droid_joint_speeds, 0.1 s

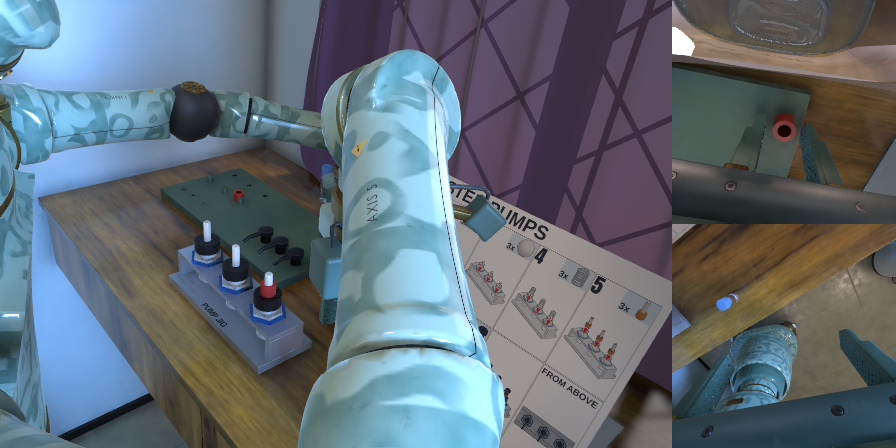R joints 126 53 -82 116 -117 134 -163, 442 -234 283, 0 0 -100, 0 -100 0, 110. L joints 101 25 -99 40 125 -96 61, 688 303 40, -1 0 -100, 30 -95 0, 36. Torso joints 198. Base. Camera 259 -546 614, 37 78 -50, 92 -39 8

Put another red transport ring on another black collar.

[0.00, 0.00, 0.00, -0.01, 0.00, 0.00, -0.01, 0.00, -0.03, -0.01, 0.00, -0.01, -0.02, 0.03, -0.02, 0.68, 0.000, 0.000, 0.000, 0.00]
